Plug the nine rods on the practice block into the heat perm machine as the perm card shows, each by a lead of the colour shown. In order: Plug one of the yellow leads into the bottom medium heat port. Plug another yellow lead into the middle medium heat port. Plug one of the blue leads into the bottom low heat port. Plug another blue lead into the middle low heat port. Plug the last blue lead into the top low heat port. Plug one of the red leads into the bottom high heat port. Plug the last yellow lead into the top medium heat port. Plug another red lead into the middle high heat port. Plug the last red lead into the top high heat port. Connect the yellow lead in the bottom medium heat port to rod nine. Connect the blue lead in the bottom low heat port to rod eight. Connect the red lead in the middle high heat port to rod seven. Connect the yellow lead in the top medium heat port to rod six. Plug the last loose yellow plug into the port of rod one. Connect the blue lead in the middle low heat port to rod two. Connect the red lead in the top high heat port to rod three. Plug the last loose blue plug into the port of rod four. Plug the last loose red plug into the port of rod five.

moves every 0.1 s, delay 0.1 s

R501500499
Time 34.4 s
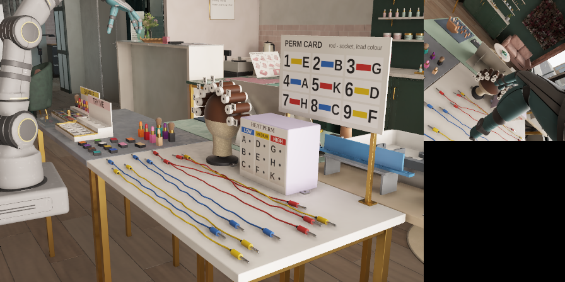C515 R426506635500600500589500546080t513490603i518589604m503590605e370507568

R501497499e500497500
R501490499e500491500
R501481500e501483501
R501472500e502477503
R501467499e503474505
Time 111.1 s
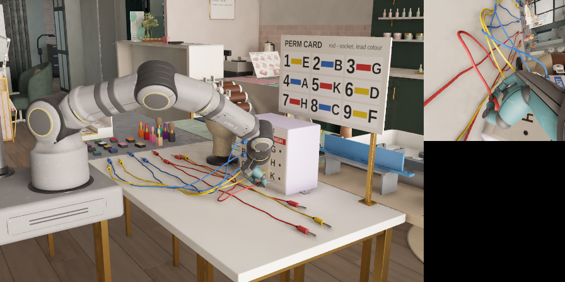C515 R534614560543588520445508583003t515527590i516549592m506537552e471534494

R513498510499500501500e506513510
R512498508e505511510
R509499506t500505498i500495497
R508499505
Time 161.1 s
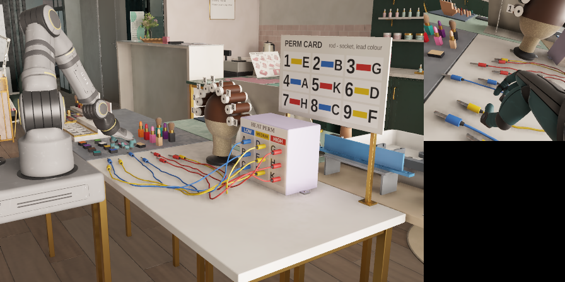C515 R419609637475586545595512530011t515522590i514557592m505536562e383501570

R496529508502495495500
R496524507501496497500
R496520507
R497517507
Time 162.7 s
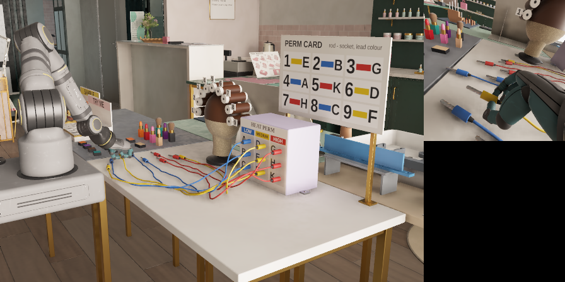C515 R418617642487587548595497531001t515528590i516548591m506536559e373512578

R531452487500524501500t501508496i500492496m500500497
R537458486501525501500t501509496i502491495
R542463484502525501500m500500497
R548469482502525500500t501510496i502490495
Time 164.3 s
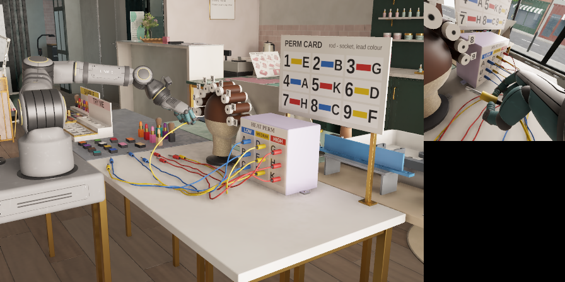C515 R483582617536587534569500428004t514526590i516548591m506538553e372537592

R538506490500513500500t501509496i501492495m500500499
R525505493
Rt501510496i502490495
R505500498501501500500t501509497i502492496
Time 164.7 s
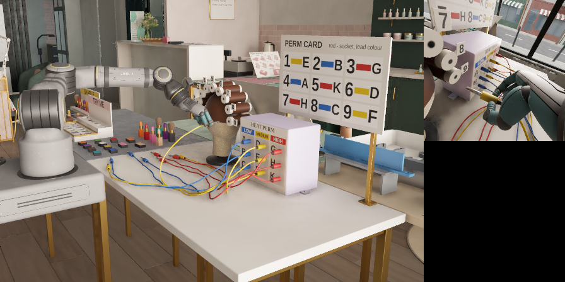C515 R496583614541587527556499417003t514527590i515548591m506538553e386542596

Rt501505499i501494498
Rt501504499i501495498
Ri500496498
Rm500500501
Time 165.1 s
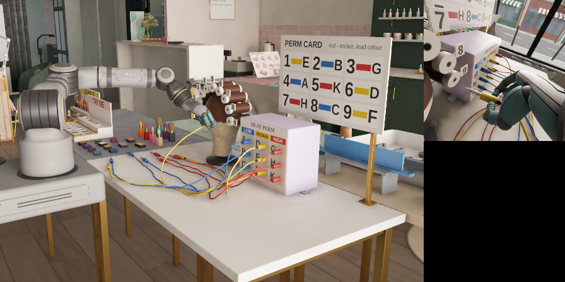C515 R497584613542587528555500417004t514527590i516548592m506538552e387542596

R502499500t500504499
R506499503500502500500m500499502
R509498505500504500500
R512498507500506500500
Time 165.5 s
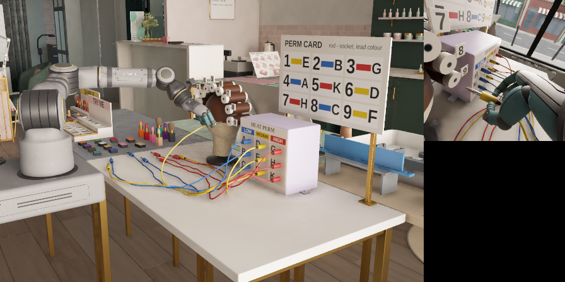C515 R498583614542587528555500417004t514526591i516548592m506538554e387542596

R512498507500505500500m500500501
R511499506
R509499504
R508500504501501500500
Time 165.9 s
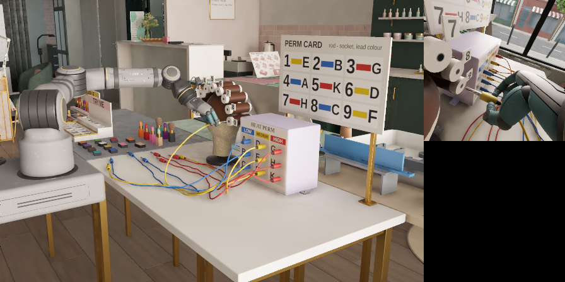C515 R501583616543587525550500414004t514526591i516548592m506537555e393544597

R507500504
R505500503
hold
hold
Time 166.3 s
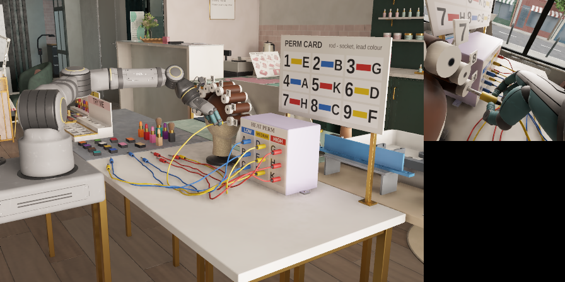C515 R503583618543587525549500413004t514526591i516548592m506537555e396544597

hold
R502498500t501505498
R503498500t501509496i501492496
R505498502t501512494i502490494m500500499
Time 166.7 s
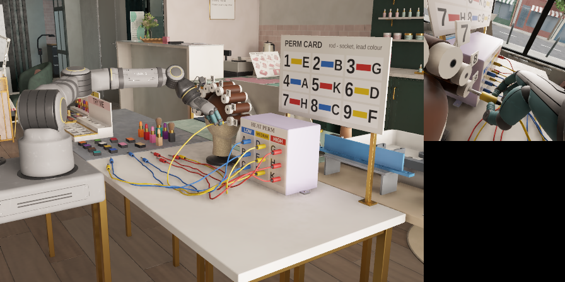C515 R504583618543586525549500413003t514527591i515548592m506537555e397544597

R507499503
R509500505i502489494m500501498
R509500507t502513494i501487493
R510501508t503515493i502485491
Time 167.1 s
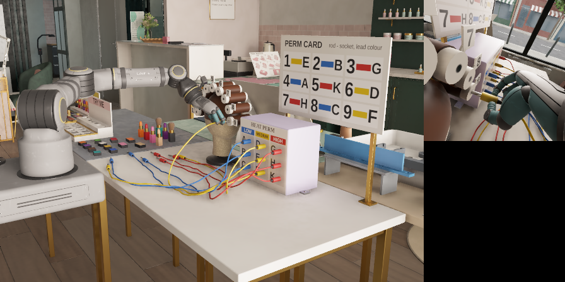C515 R506582619544586525549501413002t513528590i516548591m506538554e399544596

R511501508t504517491i504484489
R511501508t504519489i504482487
R512500508t505520488i505480485
R514501510t505521488
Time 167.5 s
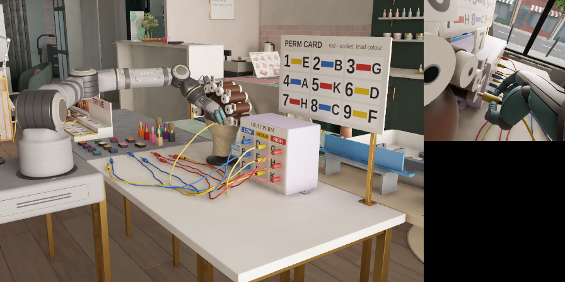C515 R508583620544586525549501413002t512529589i515548591m506538553e402545596

R514501509t506521487
R510500507
hold
hold
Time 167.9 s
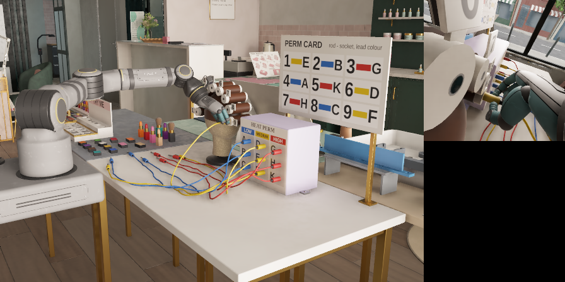C515 R510583622544587525549501413001t510529589i515548591m506538553e406546596

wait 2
R503499502t507516491i504482488m500500499
R500499499t506512495i503486492
R499499498t506510496i503488494
Rt504507497i502492496
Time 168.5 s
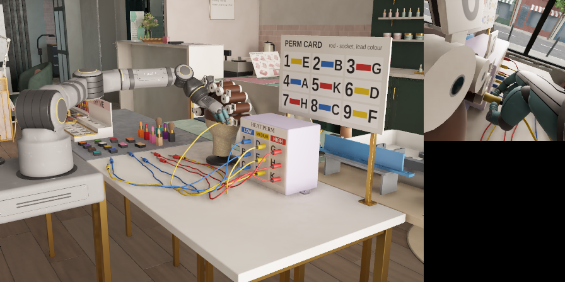C515 R510583622544586525549501413002t510529589i515548592m506538552e406545596

Rt501503499i501497499
R502499500t499500499i500500499
Rt499500499i500501499
Rt499499499i499501499
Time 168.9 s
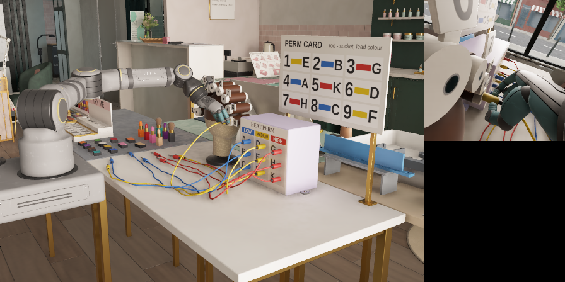C515 R510582622544586525549501413004t511527590i516550592m506538552e404545596

Rt500498500i500502500
Rt500494501i499506500m500500502
Rt502493502i499506500m500499505
Rt503497501m500498506
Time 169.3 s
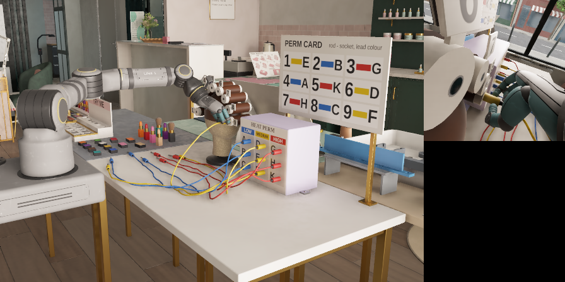C515 R510582622544586525549500413008t510525590i515553592m506538553e405545596

Rt504500500i500501500m500499506
R499498498m500500505
R492490495500499500500
R482483492500497500500m500500502
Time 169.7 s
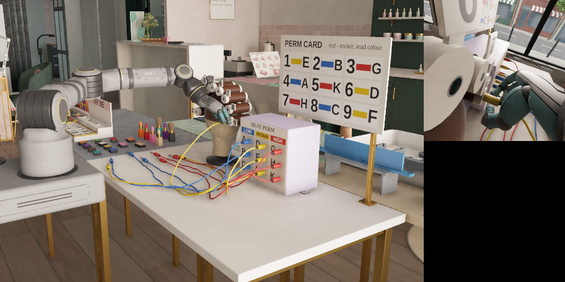C515 R510582622543586525549500413012t514522590i514557592m506536560e405545596

R467487495500491500500t500501500e456489502
R455498500499485500500e444490500
R448510506499480500500
R445516508499477500500
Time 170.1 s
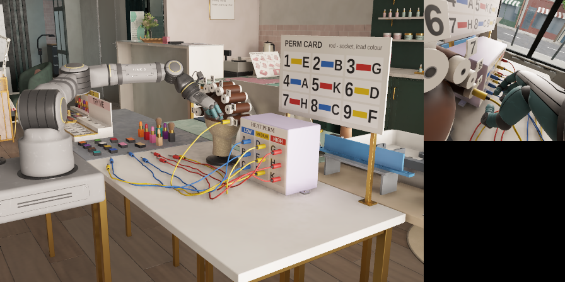C515 R501579621541586529556500417011t514522590i514556592m506536562e393541596

R445520509499476500500m500500501
R445521509499476500500
R445521510499476500500
R445521510498476500500
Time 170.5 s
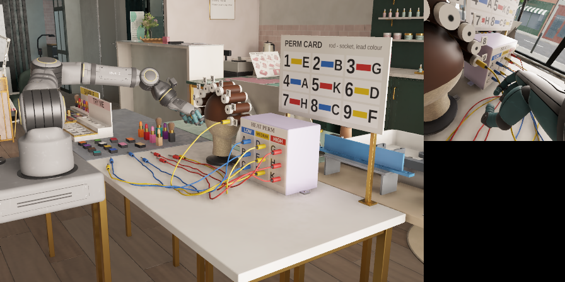C515 R483585624533586538576499435011t514523590i514556592m506536562e373536592

R445521510499476500500
R445521510499476500500
R445520510499476500500
R445520510499476500500
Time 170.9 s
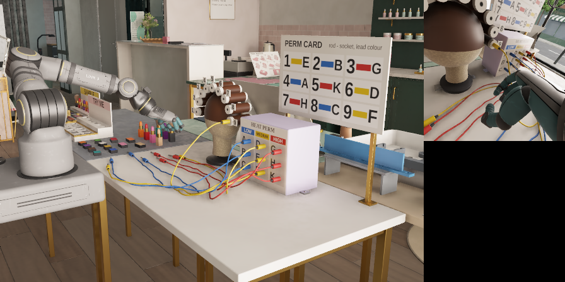C515 R464592628522587545591498459011t514523590i514556592m506536563e361528583

R446520510499476500500
R446520511499476500500
R446521511499476500500
R446521511499476500500
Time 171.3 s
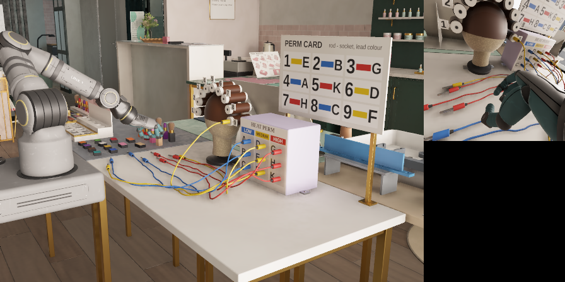C515 R445598631510587548599497485011t514523590i514556592m506536563e359517574

R445520512499475500500
R445519512499475501500
R446518512499475501500
R449517511500477501500
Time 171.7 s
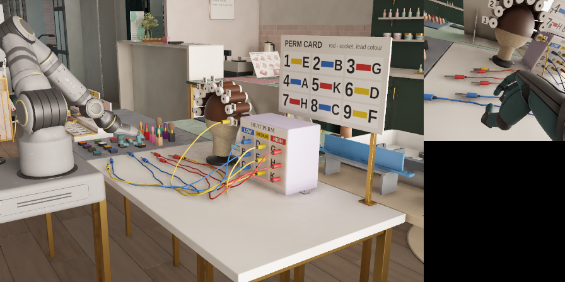C515 R426606635497588547599496513011t514523590i514556592m506536563e365508570

R457514509500481501500
R467511507500485501500
R480507504
R491503502500495500500
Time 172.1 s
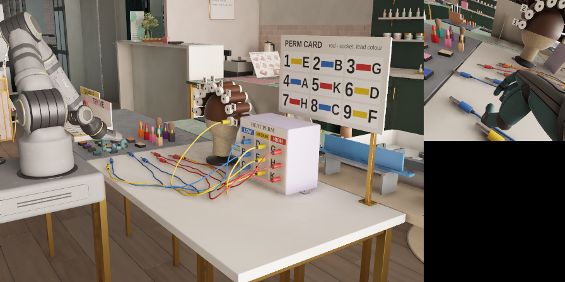C515 R411611638486588545594497535011t514523590i514556592m506536563e370506570

R498501500
hold
hold
hold
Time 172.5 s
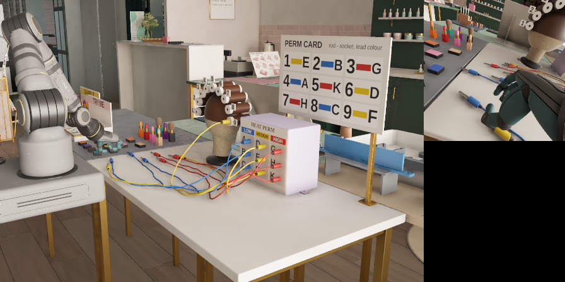C515 R408612638484588544592497539011t514523590i514556592m506536563e370506570

hold
hold
R502500499
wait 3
R500508505500504500500
R500516510500507500500
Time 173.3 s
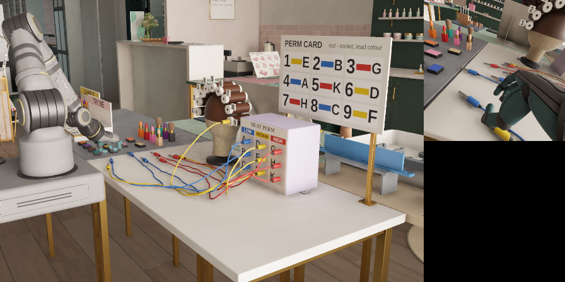C515 R408612638484588544592497539011t514523590i514556592m506536563e370506570

R499521513500509500500
R500521513500507500500
R499518511500505501500
R500517509
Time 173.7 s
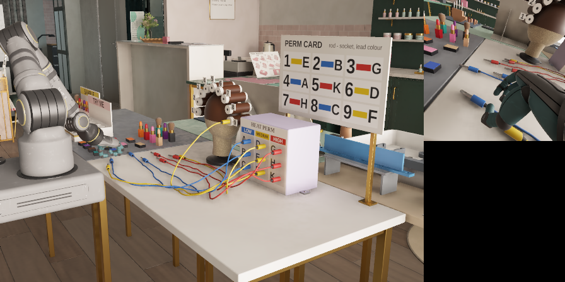C515 R408618642488588545595497532011t514523590i514556592m506536563e364513575

R500516508
R500515507
R499510505e504507508
Re516497507
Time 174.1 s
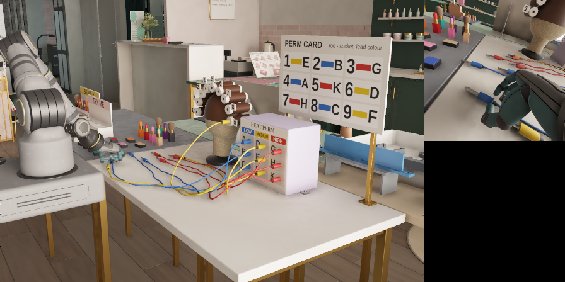C515 R408623645488588545596497529011t514523590i514556592m506536563e363519578

Re528489507
Re537486508
Rt500499501e541487508
Re543489507
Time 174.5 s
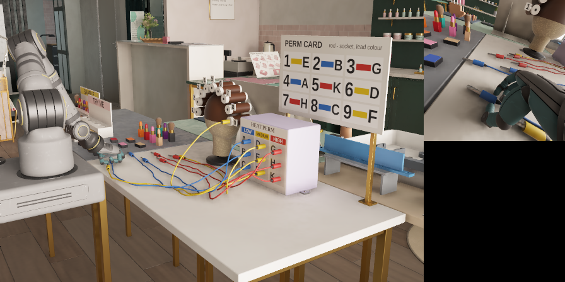C515 R407624646488588546596497529010t514523590i514556592m506536563e370517581

R501500500500500500500e544492506
Re545495505
Rt500498501e546497504
Rt499498501e546500503
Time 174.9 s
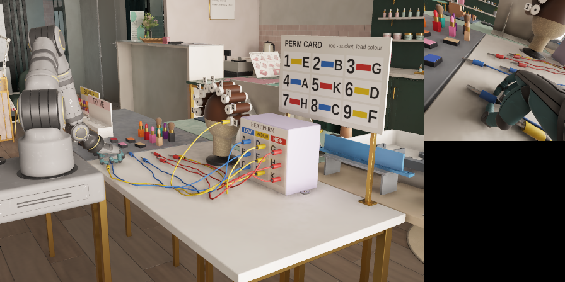C515 R407624645489588546596497529010t515523590i514556592m506536563e384514583

Rt500504501i501495500e538502502
R501501500
Rt500504500i500495500
Ri500496500
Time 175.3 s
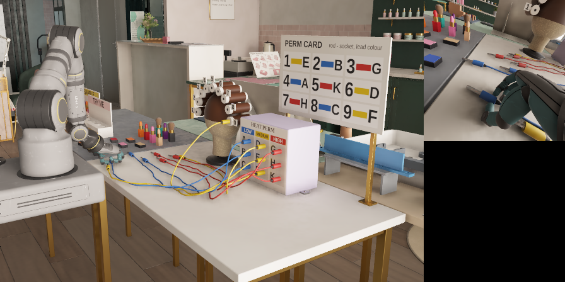C515 R407624646489588546596497529006t515526591i515552592m506536563e397513583

R501500500
R501499499t500501499i501496498
R502491499500501500500t500510495i502489493m500500498
R504477498500504500500t502517490i504484488m500500497
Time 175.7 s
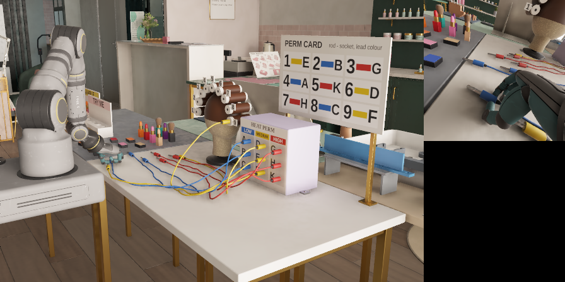C515 R407624646488588545596497529004t515526590i515550592m506536563e397513583

R510459496500509500500t501512494i502489494
R517445493500515500500t501509496i501492497m500500497
R524439490500520500500t501508497
R530438488500523501500t502509496i500491496m500500497
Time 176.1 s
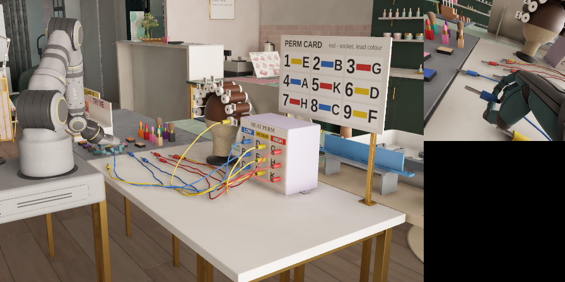C515 R411611644494588547598497519002t514528590i516549591m506537559e396503574

R538443485500525501500t502510495i502490495
R546450483500525501500t502511494i502488494m500500497
R553459480500525501500
R559467478500525500500t502512495m500500498
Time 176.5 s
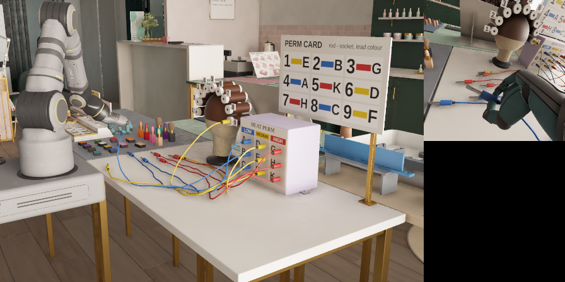C515 R424593640506588547600498491002t515528590i517548591m506537556e398496563

R563472476500525500500t501511495i499489494m500500498
R565475475500525500500t502507497i498493496
R566476475500524501500t502503499i497496498m500501498
R566477475500524501500m500501499
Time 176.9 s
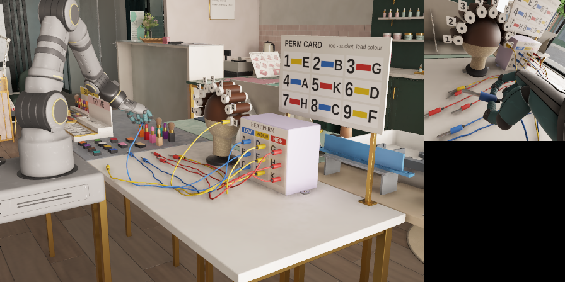C515 R442585633517588545595499467002t514528590i520548592m506537554e400495559

R565477475500524500500i499497499m500501501
R565477475500524500500i499497499m500500502
R564479476500524500500
R564481477500523500500
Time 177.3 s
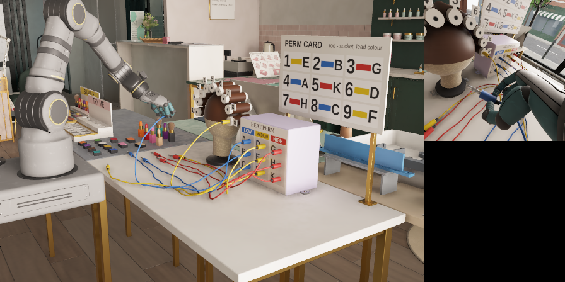C515 R463577625527588539582499443004t516526591i516548592m506538554e405495558

R561487479500521500500t500504498i500498498m500500501
R557494482500518500500
R551501485500515500500i500496498
R543505487500513500500t501506498i501494498
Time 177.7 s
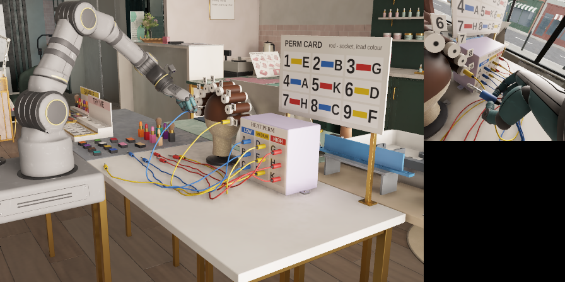C515 R484572619535588531566500425004t516527590i515549592m506537555e412498562

R532505491500509500500t501509496i502492496m500500499
R518503494t501510495i502491495m500500498
hold
Rt500507498i500493497
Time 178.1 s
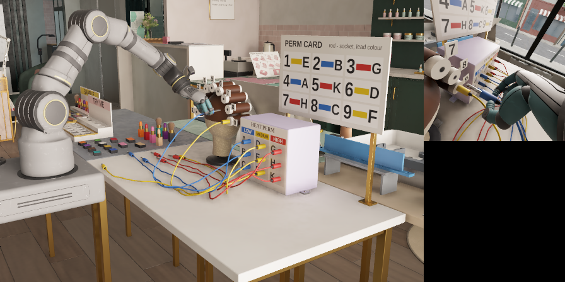C515 R496574615538589526556500417003t516527590i516548592m506537554e418503566

R501500499501500499500t500504499i500496498
hold
hold
R500499500500500500500m500500501
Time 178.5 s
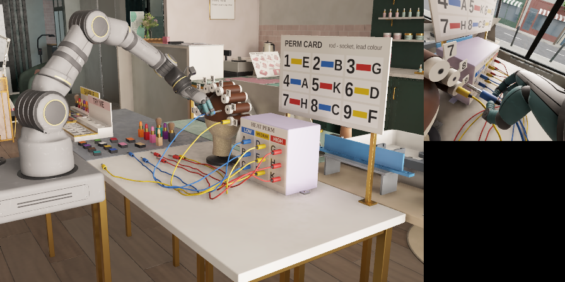C515 R496574615539588526556500417003t516527590i515549592m506537553e418503566

Rt501504498
hold
hold
hold
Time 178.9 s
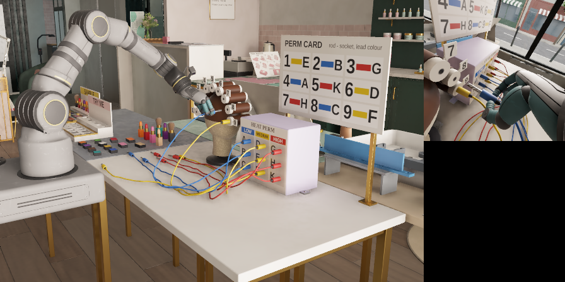C515 R496574615539588526556500417003t516527590i515549592m506537554e418503566

R507500504
R512501508
R514501510i501495498
R512501508
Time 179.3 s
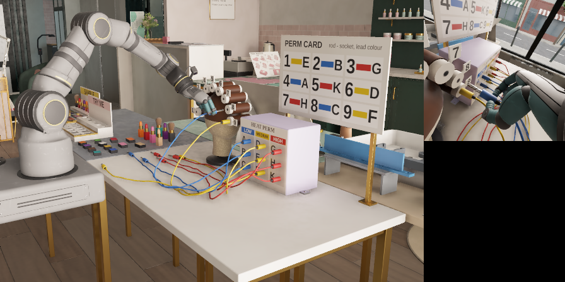C515 R498574617539588526556500417003t516527590i515549592m506537554e419504567

R510500507
R509500505
Rt500504499
R504500501
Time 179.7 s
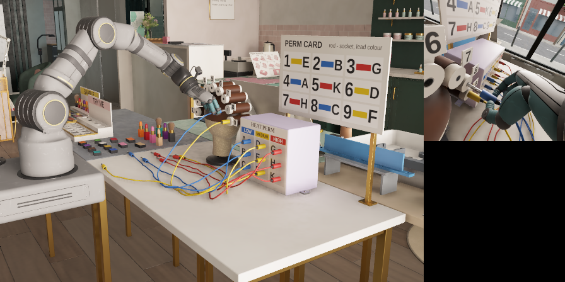C515 R502574619539588526556500417003t516527590i515549592m506537554e421507569

hold
R501499500
hold
Ri501496498
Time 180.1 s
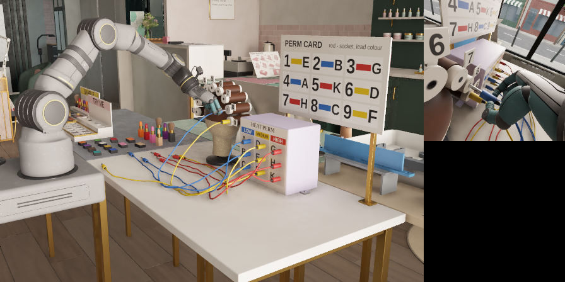C515 R502574620539588526556500417004t516526591i515548592m506537554e422508569

R500498500t500507497i501494497m500500501
R501496500t501511495i502491495
R503494501t501512495i502489494m500500499
R506496503
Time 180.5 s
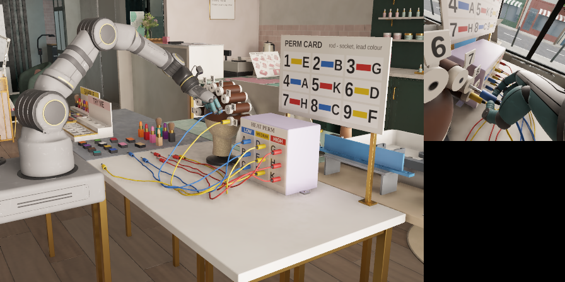C515 R502573620539588526556500417002t516528590i518549592m506537555e422508569

R508498505t501512494i500487492
R509500507500500500500t501514493i499485490
R510500508t501516491i500483488
R511501508t503518490i503482488m500500499
